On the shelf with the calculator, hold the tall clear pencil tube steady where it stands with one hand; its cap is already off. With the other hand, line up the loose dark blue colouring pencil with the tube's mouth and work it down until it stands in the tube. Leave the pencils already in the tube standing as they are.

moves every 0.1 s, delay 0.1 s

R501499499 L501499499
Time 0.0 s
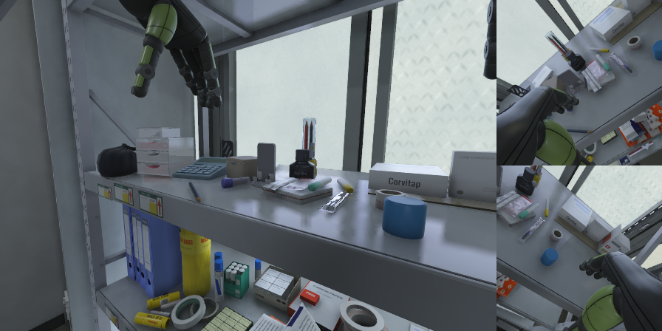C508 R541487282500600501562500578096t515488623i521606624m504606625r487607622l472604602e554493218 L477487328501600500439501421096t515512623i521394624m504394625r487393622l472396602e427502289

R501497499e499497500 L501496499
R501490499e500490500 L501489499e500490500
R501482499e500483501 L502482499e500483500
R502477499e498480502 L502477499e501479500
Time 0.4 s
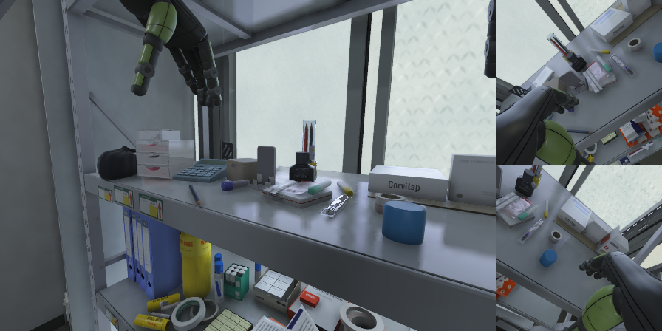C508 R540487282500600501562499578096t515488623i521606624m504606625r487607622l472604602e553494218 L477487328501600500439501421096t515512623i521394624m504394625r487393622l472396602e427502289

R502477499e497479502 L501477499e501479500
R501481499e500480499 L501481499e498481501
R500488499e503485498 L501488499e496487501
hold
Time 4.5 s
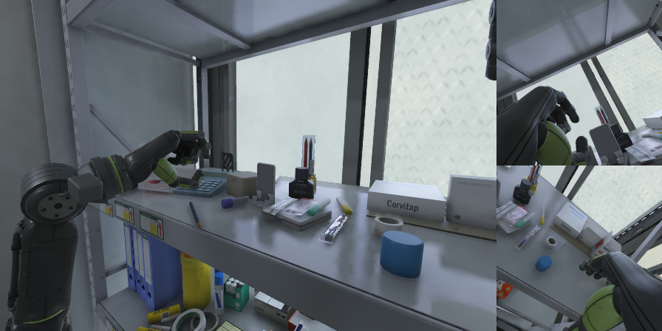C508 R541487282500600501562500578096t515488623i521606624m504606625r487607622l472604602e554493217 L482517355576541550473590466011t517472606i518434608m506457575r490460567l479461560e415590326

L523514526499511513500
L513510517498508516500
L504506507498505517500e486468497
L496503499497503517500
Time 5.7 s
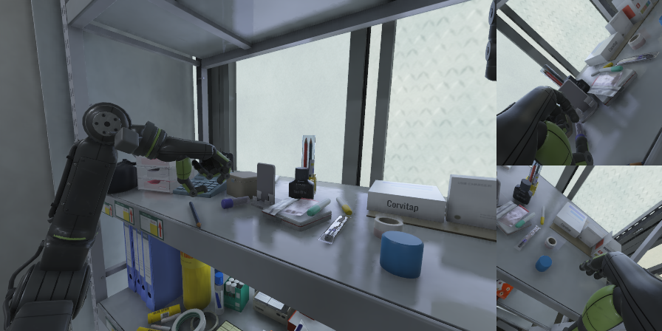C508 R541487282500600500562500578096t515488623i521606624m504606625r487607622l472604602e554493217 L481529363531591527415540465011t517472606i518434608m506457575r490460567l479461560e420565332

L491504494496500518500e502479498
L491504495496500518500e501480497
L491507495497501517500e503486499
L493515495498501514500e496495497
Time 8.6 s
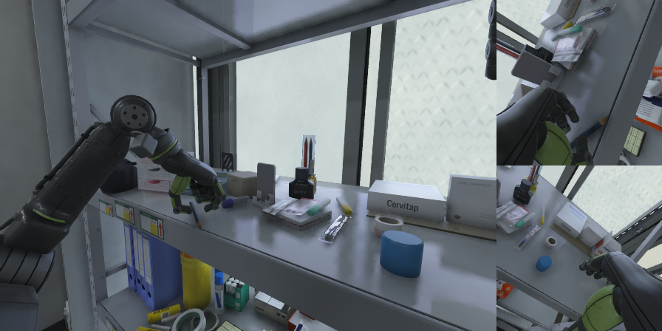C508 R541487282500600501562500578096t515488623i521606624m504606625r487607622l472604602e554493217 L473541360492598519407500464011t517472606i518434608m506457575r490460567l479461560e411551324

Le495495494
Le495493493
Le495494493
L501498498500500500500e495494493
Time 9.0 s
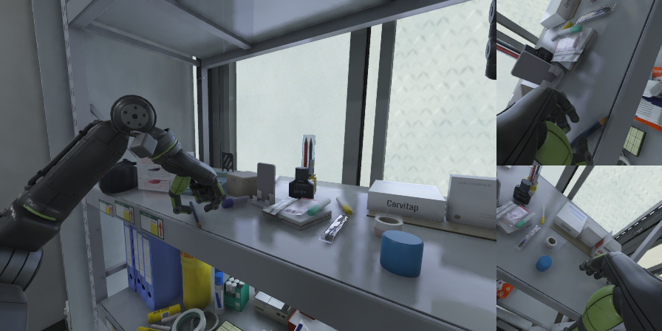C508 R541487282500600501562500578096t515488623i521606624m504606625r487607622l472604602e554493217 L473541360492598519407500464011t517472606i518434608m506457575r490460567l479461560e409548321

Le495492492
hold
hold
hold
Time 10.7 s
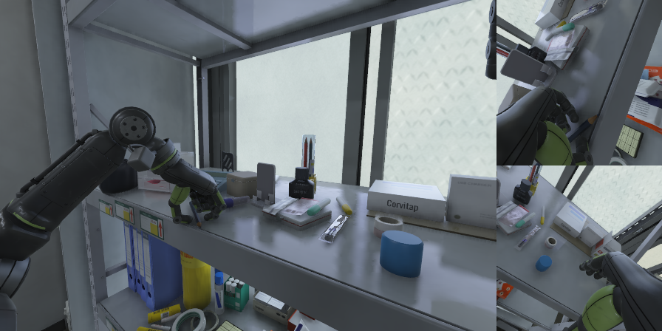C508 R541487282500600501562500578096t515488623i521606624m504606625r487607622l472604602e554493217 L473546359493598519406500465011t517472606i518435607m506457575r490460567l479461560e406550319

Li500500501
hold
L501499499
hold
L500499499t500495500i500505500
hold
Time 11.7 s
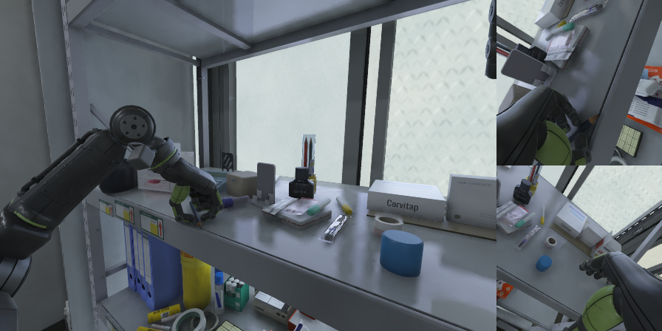C508 R541487282500600501562500578096t515488623i521606624m504606625r487607622l472604602e554493217 L473546359493598519406500465003t517467606i518441608m506457575r490460567l479461560e406549319

Lt500497500i500505500
Lt500497500i500505500
Lt500501500i500501500
Lt501499498i501502498m500500499r500500499l500500499
L500501499t501497498m500500497r500500497l500500497
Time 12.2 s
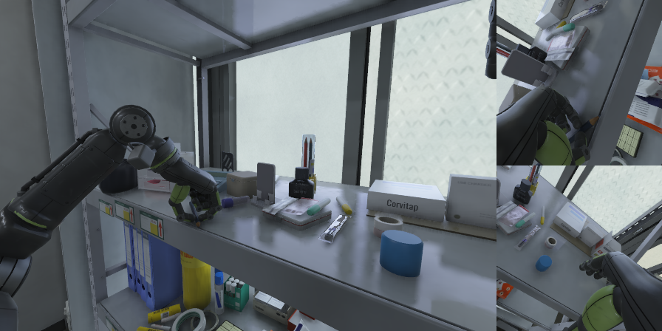C508 R541487282500600501562500578096t515488623i521606624m504606625r487607622l472604602e554493217 L473545359493598519406500465000t517465607i519446608m506457575r490460567l479461560e406549319

Li500503498
Li500503499m500500497r500500497l500500497
Lm500500497r500500497
Lm500500497r500500497l500500498
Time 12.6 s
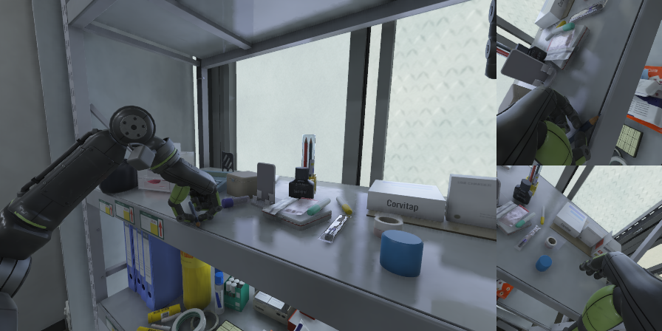C508 R541487282500600501562500578096t515488623i521606624m504606625r487607622l472604602e554493217 L473546359493598519406500465000t518465606i519446607m506457571r490460563l479460557e406550319

Lm500500497r500500497l500499498
hold
Lm500500497r500499498l500499498
hold
L501496499
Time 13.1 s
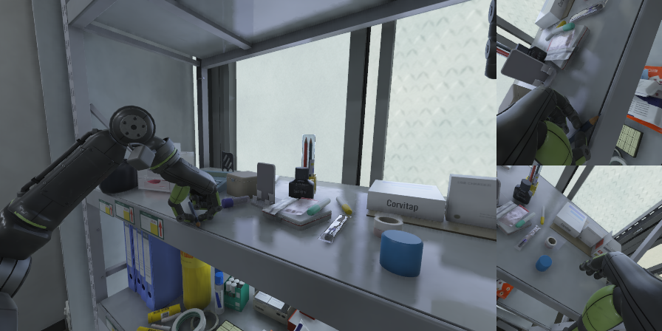C508 R541487282500600501562500578096t515488623i521606624m504606625r487607622l472604602e554493217 L473546359493598519406500465000t518465606i519446607m507456566r490459559l478459553e406550319

L501490499m500499499r499499499
L501485498i500502499m500499500r499499500
L502482498501499498500t500498499m500500501l501500501e506493503
L505480500500497496500m500500502r500500501e507494504
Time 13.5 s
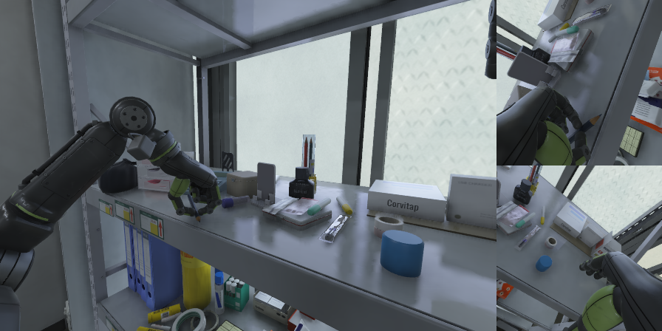C508 R541487282500600500562500578096t515488623i521606624m504606625r487607622l472604602e554493217 L473541359493598519406500465000t518465606i519446608m507456565r490458558l478459553e408547320

L507479503499494494500r500500502l500501502e507494504
L510477505499492491500e507494503
L512476507499491488500
L514475508498490486500
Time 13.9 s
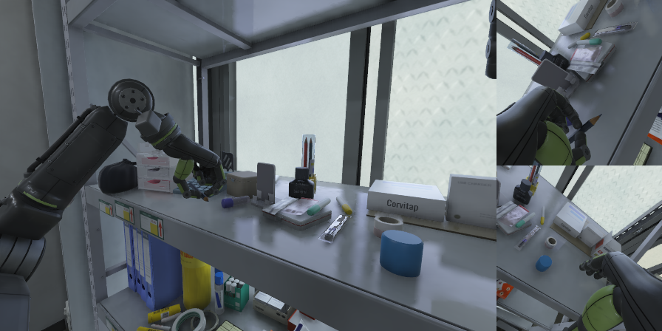C508 R541487282500600501562500578096t515488623i521606624m504606625r487607622l472604602e554493217 L477532361503598518411510456000t518465606i519446608m507456567r490459560l478460555e411544321

L515474508498490486500
L516475508498490486500
L516475509498489486500
L516475509498489486500
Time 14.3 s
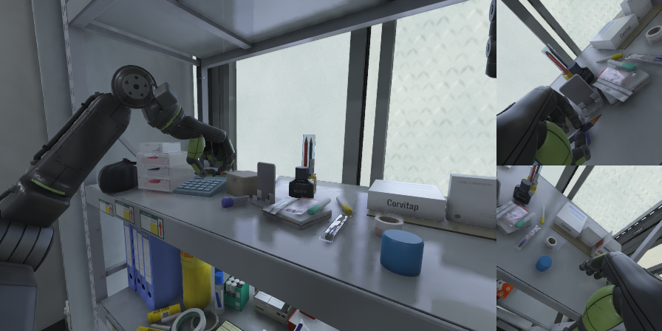C508 R541487282500600501562500578096t515488623i521606624m504606625r487607622l472604602e554493217 L484521366521596516423527442000t518465606i519446608m507456567r490458560l478460555e414540322

L516475509498490485500
L516476510498490485500
L516476510497490486500
L516476510497490486500e506491499
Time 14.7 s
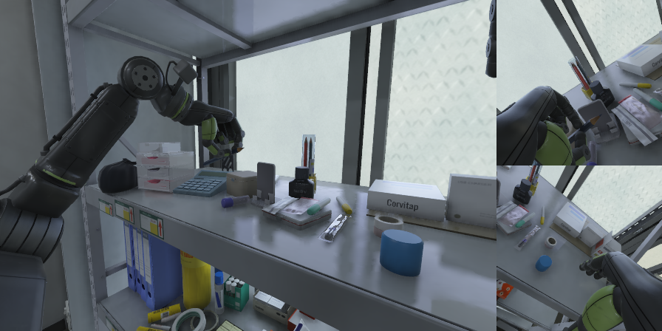C508 R541487282500600501562500578096t515488623i521606624m504606625r487607622l472604602e554493217 L492510371540590517440539430000t518465606i519446608m507456567r490458560l478460555e418537323

L516477510498491485500e505491499
L516477510498491485500
L517478511497490485500
L518478511497490485500
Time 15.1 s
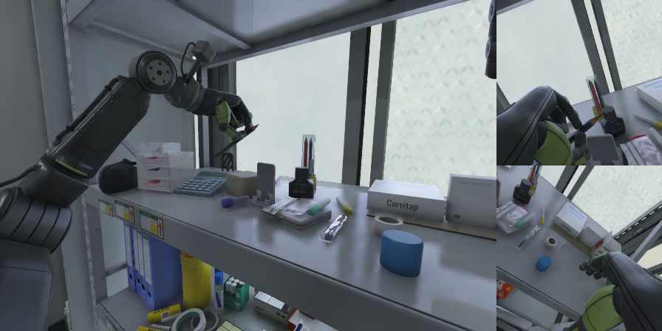C508 R541487282500600501562500578096t515488623i521606624m504606625r487607622l472604602e554493217 L500500376556580520461547421000t518465606i519446608m507456567r490458560l478460555e421533323

L518479512497491485500
L517481512497492485500
L518482512497492485500
L518482513497491485500
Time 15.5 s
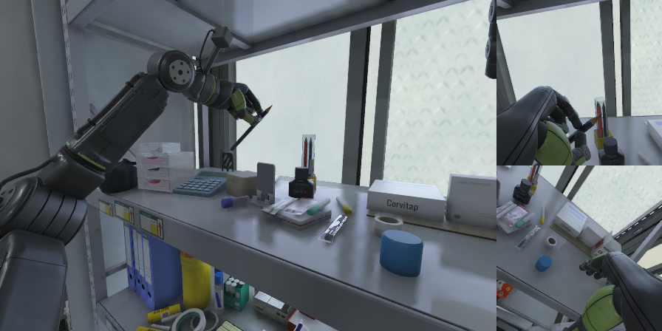C508 R541487282500600501562500578096t515488623i521606624m504606625r487607622l472604602e554493217 L508491383570567524483549414000t518465606i519446608m507456567r490458560l478460555e426529324

L519483513497492485500
L519484514497492484500e513493501
L519484514497492484500
L518484513497492484500
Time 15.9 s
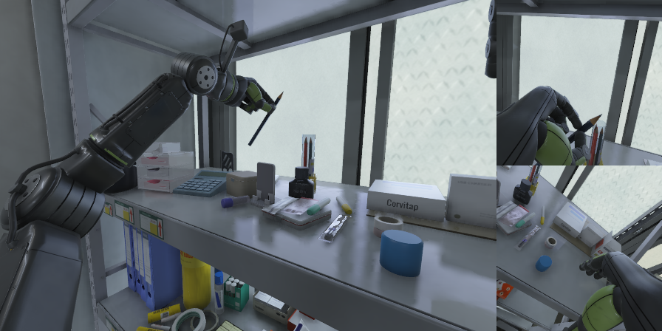C508 R541487282500600501562500578096t515488623i521606624m504606625r487607622l472604602e553493217 L517484390581550531505546411000t518465606i519446608m507456567r490458560l478460555e433526325

L519486514497492484500
L519486514497493484500
L519486514496493484500
L519487514496493484500
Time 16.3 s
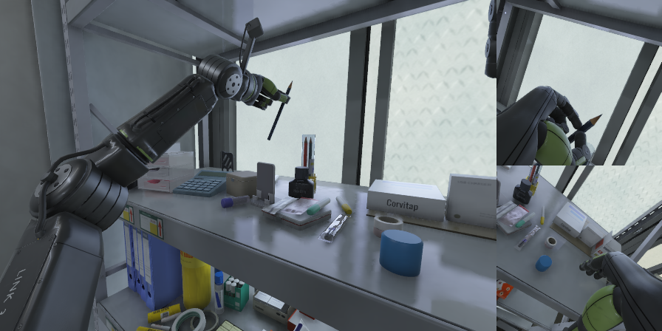C508 R541487282500600501562500578096t515488623i521606624m504606625r487607622l472604602e553493217 L525477398587532538525537411000t518465606i519446608m507456567r490458560l478460555e441523326

L519487513497493484500
L520487513498493484500e527493499
L520488513498493484500
L518489512498493484500
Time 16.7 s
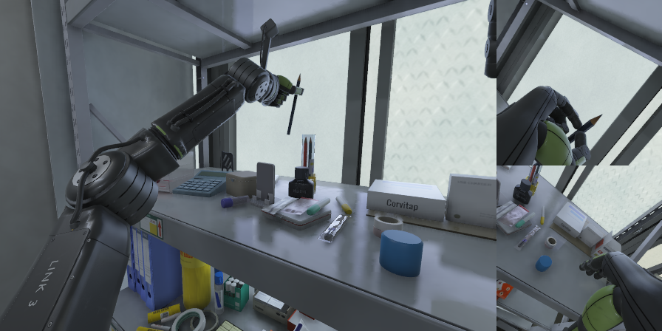C508 R540487282500600501562500578096t515488623i521606624m504606625r487607622l472604602e553493217 L534471405588512546542525413000t518465606i519446608m507456567r490458560l478460555e453521326

L517491511498493484500
L515493509499494487500
L511495505499496491500
L506496502500498494500
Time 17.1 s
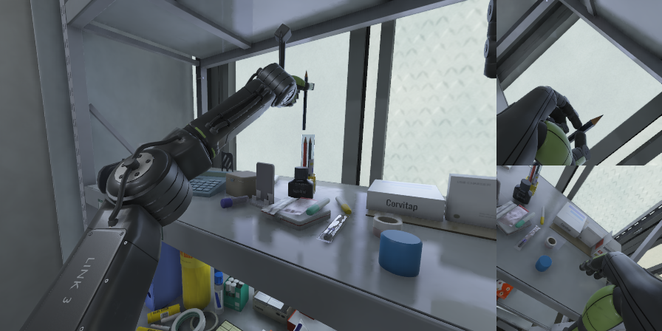C508 R540487282500600501562500578096t515488623i521606624m504606625r487607622l472604602e553493217 L541467410584495554554513417000t518465606i519446608m507456567r490458560l478460555e466520326

L502497499500499497500
L500498498
hold
hold
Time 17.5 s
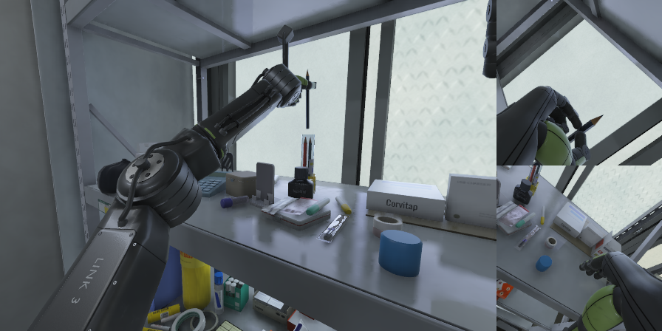C508 R540487282500600501562500578096t515488623i521606624m504606625r487607622l472604602e553493217 L541466411583492555555510417000t518465606i519446608m507456567r490458560l478460555e469520325

hold
hold
L501499497
hold
L500498497
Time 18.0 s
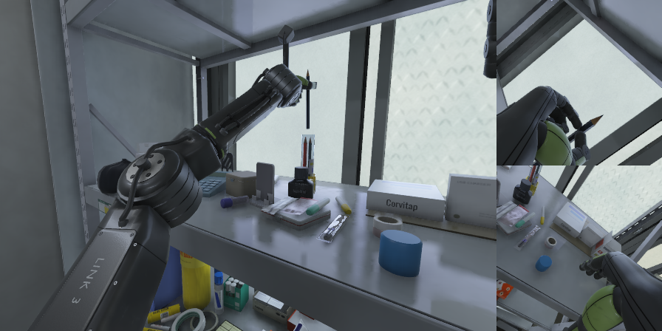C508 R540487282500600501562500578096t515488623i521606624m504606625r487607622l472604602e553493217 L542467411583492555555510417000t518465606i519446608m507456567r490458560l478460555e470520325

hold
hold
L503501502500500499500
L505505507
L505507506500500499500
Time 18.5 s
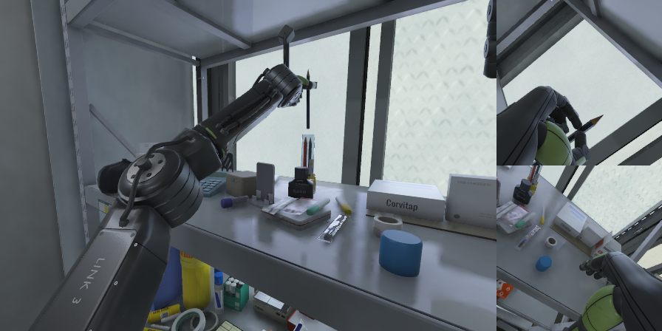C508 R540487282500600501562500578096t515488623i521606624m504606625r487607622l472604602e553493217 L542467412583492555555510417000t518465606i519446608m507456567r490458560l478460555e471520325

L503507504
L501508502
L500508499
L500507499
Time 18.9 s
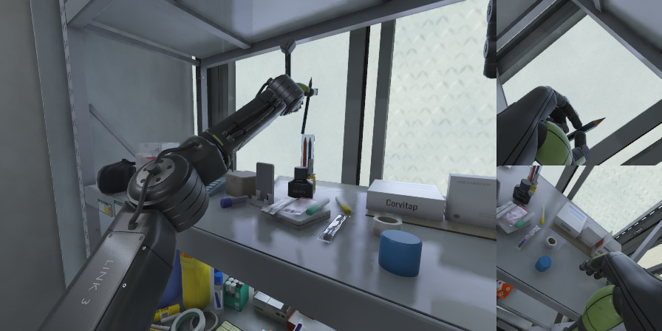C508 R540487282500600500562500578096t515488623i521606624m504606625r487607622l472604602e553493217 L544471415583491555555509417000t518465606i519446608m507456567r490458560l478460555e471522327

L501508500499500501500
L503511502497500501500e500501501
L504513503496501502500e502501501
L504514503496501503500
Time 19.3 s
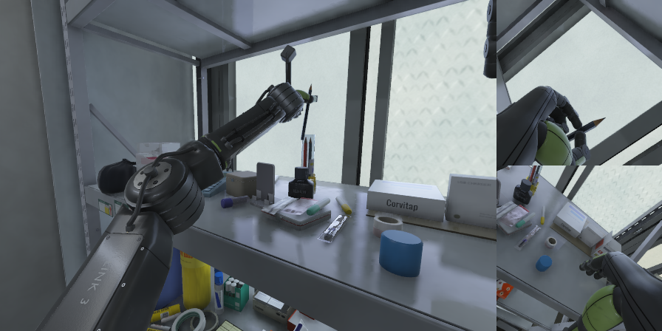C508 R540487282500600501562500578096t515488623i521606624m504606625r487607622l472604602e553493217 L544475416583493555555508417000t518465606i519446608m507456567r490458560l478460555e470523328

L503515503496500503500
L503515502496500502500
L503515502496500502500
L502516501496500503500
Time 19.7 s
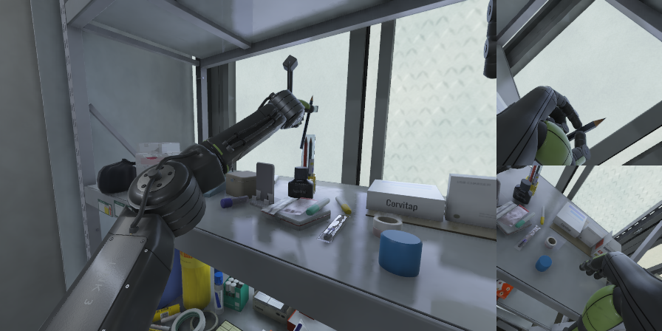C508 R540487282500600501562500578096t515488623i521606624m504606625r487607622l472604602e553493217 L546483418584499555554505416000t518465606i519446608m507456567r490458560l478460555e470525329

L502516500496500503500
L501516500496500502500
L501516500496500502500
L501515499
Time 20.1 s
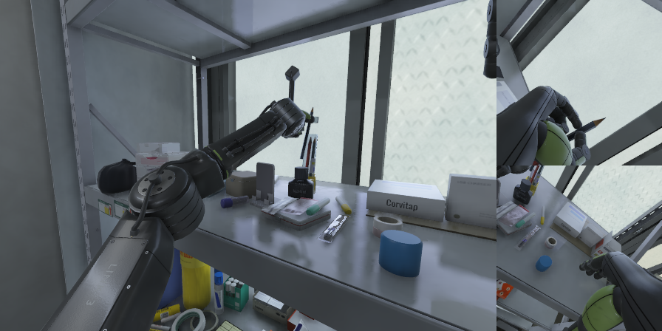C508 R540487282500600501562500578096t515488623i521606624m504606625r487607622l472604602e553493217 L546491420584506554554501416000t518465606i519446608m507456567r490458560l478460555e469527330

L501512498498500501500e496501501
L500507498
hold
hold
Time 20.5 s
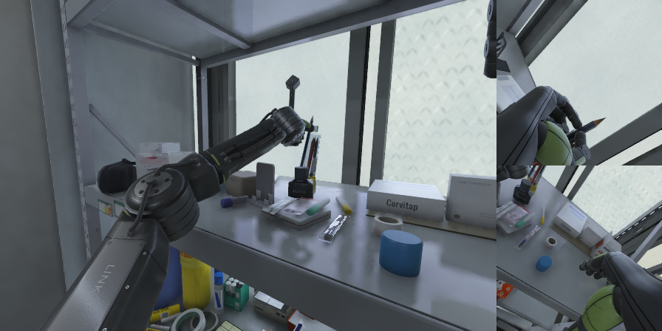C508 R540487282500600501562500578096t515488623i521606624m504606625r487607622l472604602e553493217 L547497420584509554554499416000t518465606i519446608m507456567r490458560l478460555e468528331

hold
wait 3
L499498498
hold
hold
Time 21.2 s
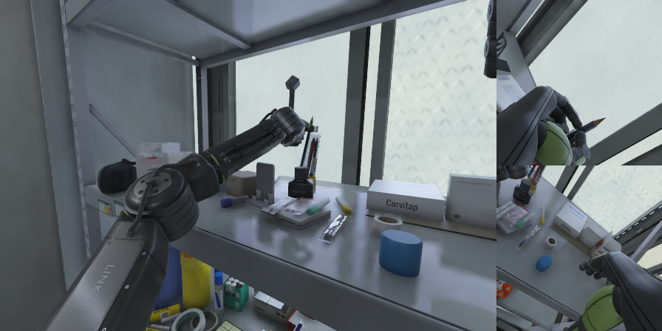C508 R540487282500600501562500578096t515488623i521606624m504606625r487607622l472604602e553493217 L547497420584509554554499416000t518465606i519446608m507456567r490458560l478460555e467528331

hold
L500493497
L500488497
L500486496
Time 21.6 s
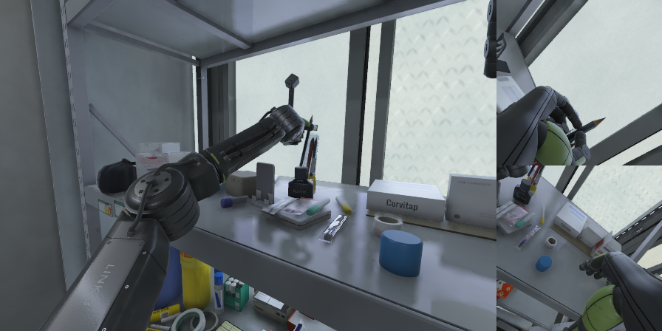C508 R540487282500600501562500578096t515488623i521606624m504606625r487607622l472604602e553493217 L546495420584509554555499416000t518465606i519446608m507456567r490458560l478460555e468527331

L499486496
L499486497
L499487497
L499487497
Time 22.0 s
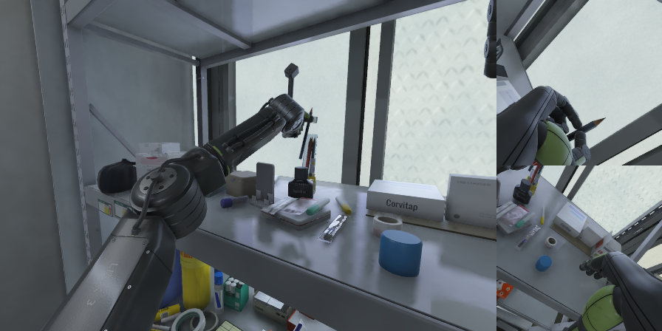C508 R540487282500600501562500578096t515488623i521606624m504606625r487607622l472604602e553493217 L546489420584509554554499416000t518465606i519446608m507456567r490458560l478460555e471526329

L499487497
L499486496
L497485495
L494480492
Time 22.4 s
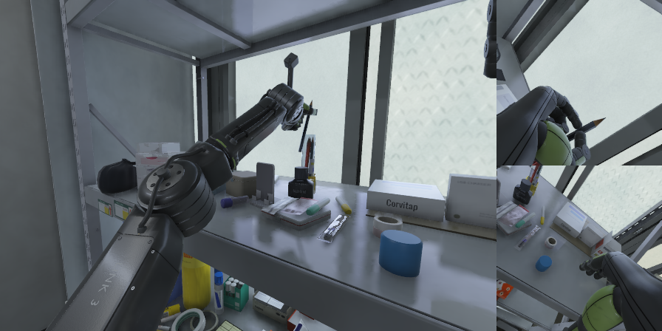C508 R540487282500600501562500578096t515488623i521606624m504606625r487607622l472604602e553493217 L545484419584509554554499416000t518465606i519446608m507456567r490458560l478460555e474524327

L491475488
L487476484500501503500
L485482482500504507500
L483494481499507510500
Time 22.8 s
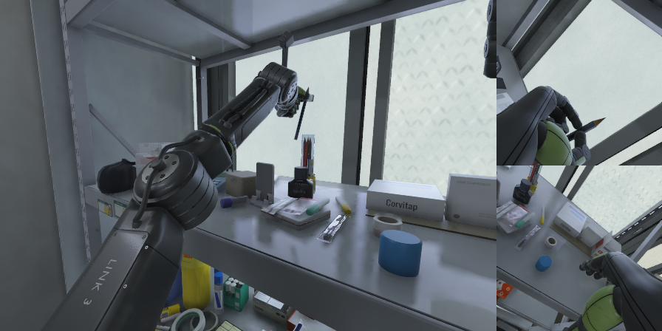C508 R540487282500600501562500578096t515488623i521606624m504606625r487607622l472604602e553493217 L540475414584512553553501415000t518465606i519446608m507456567r490458560l478460555e475520324

L482505479498509513500e465497503
L481511478499510515500
L481512476499510515500
L482513474499511515500
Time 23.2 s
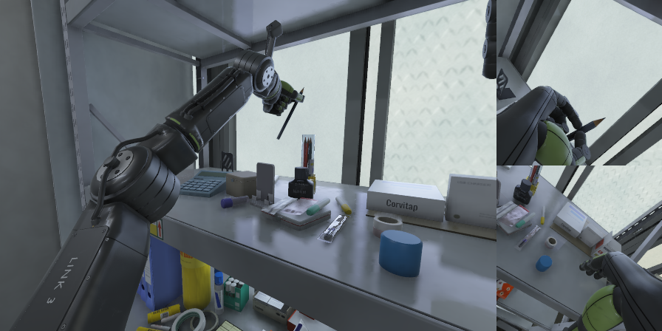C508 R540487282500600501562500578096t515488623i521606624m504606625r487607622l472604602e553493217 L533479405586531541540508409000t518465606i519446608m507456567r490458560l478460555e461519325

L483514473500511516500t499498500i501503499l501500500
L481515473500511516500t499497499i501504498r500500499l501500499
L480516473500511515500m500500499
L480519473500511515500r500500498l500499499e473507499
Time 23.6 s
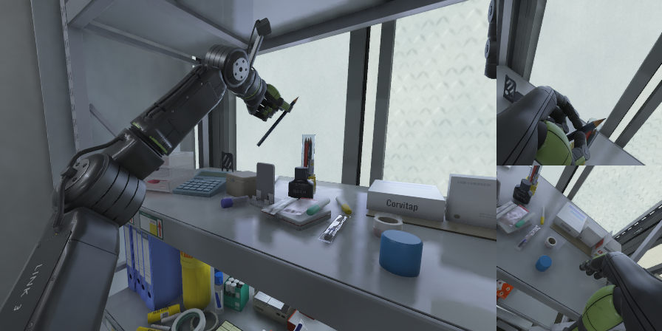C508 R540487282500600501562500578096t515488623i521606624m504606625r487607622l472604602e553493217 L524487394582551527522515404000t517465606i519446608m507456567r490459560l479460554e448521326

L480520473500511515500l500499499e474508498
L480522473500512514500m500500499r500499499e476510499
L481523473500512514500
L481525473500512515500
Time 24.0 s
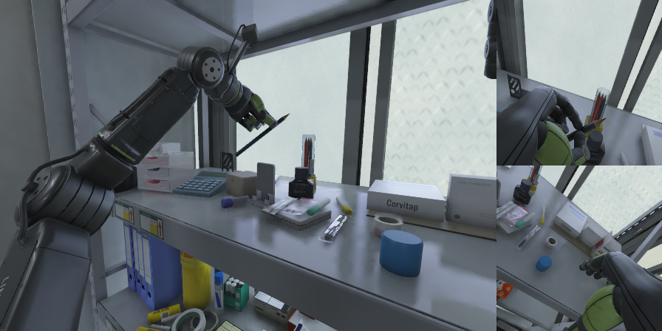C508 R541487282500600501562500578096t515488623i521606624m504606625r487607622l472604602e554493217 L515497382572567514502519402000t517465606i519446608m507456566r490458559l478459553e436525326

L481525473500512515500
L481526473500512514500
L481527473499512514500
L481528474499512514500
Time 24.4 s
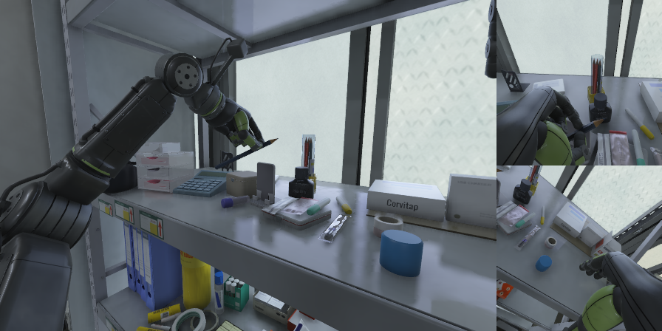C508 R541487282500600501562500578096t515488623i521606624m504606625r487607622l472604602e553493217 L506510371557582503480517403000t517465606i519446608m507456565r490458559l478459553e427531326

L482529475500512514500e483512497
L483532476500512514500e484512497
L485533477499512514500e486514498
L488534480499512513500e489514499
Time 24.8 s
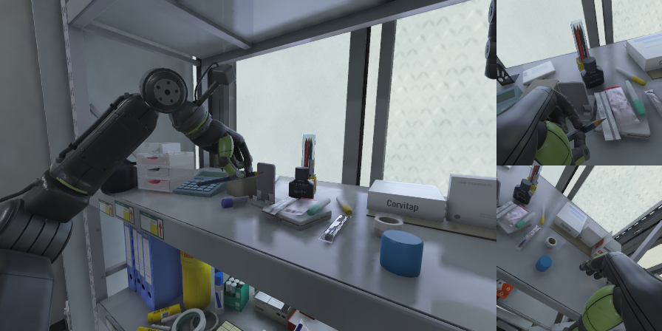C508 R541487282500600501562500578096t515488623i521606624m504606625r487607622l472604602e554493217 L497525360539592493460510409000t517465606i519446608m507456565r490458559l478459553e419537325

L490533484499511512500
L493526489499508509500t500497499
L496518493499505506500
L499509496499503504500
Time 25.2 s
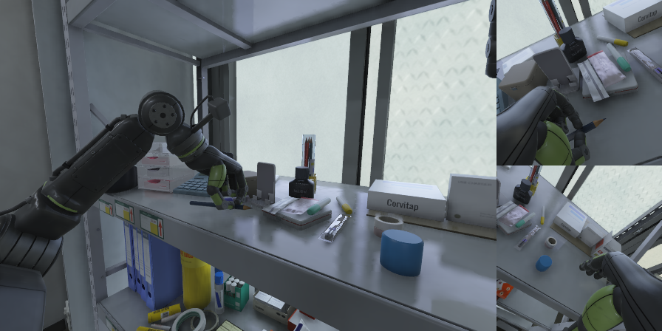C508 R541487282500600500562500578096t515488623i521606624m504606625r487607622l472604602e554493217 L493538354522597488447502415000t517465606i519446608m507456565r490458559l478459553e415543324

Lt500498499i500503498m500500501r500501501
Lm500500502l501501501
hold
Lr500500501
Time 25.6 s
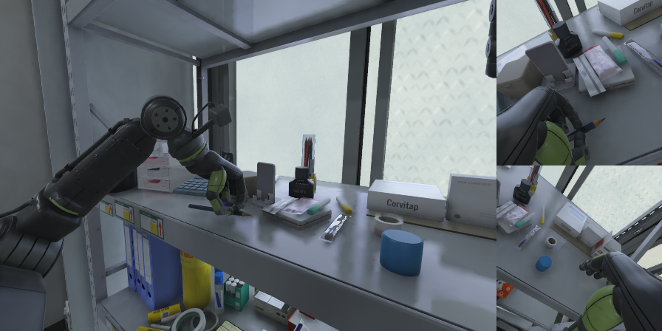C508 R541487282500600501562500578096t515488623i521606624m504606625r487607622l472604602e553493217 L492540354520597487445500416000t517465606i519446608m507456567r490459560l479460554e415544325

L500500498501500501500
L500502498
L500504498502501502500
L501504498502501502500
L501503498502500502500
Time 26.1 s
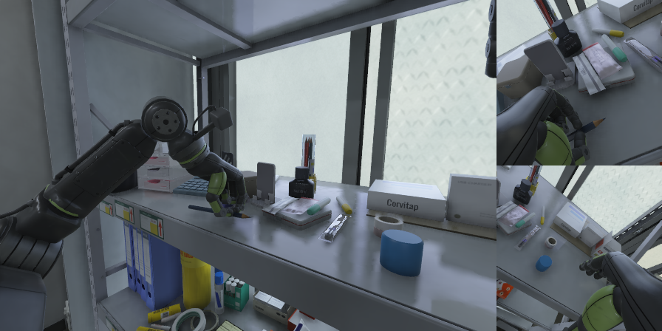C508 R541487282500600501562500578096t515488623i521606624m504606625r487607622l472604602e553493217 L492541354518598488445500417000t517465606i519446608m507456567r490459560l479460554e415544325

L501503498501500502500
L501504498501501502500
L501504498
L500504498501500501500
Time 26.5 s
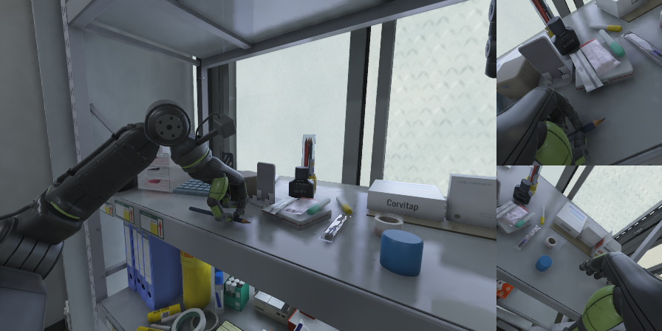C508 R541487282500600501562500578096t515488623i521606624m504606625r487607622l472604602e553493217 L492544354515598490444500417000t517465606i519446608m507456567r490459560l479460554e415545325

L500503498
L500503498
L500504498
L500498498
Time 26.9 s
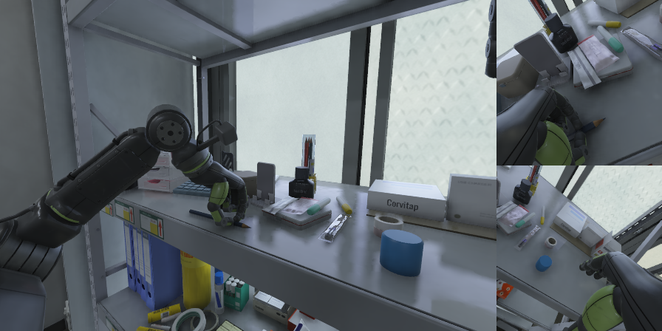C508 R541487282500600501562500578096t515488623i521606624m504606625r487607622l472604602e553493217 L492546354514599491444500417000t517465606i519447607m507456567r490459560l479460554e414546325

hold
L501499499
hold
hold
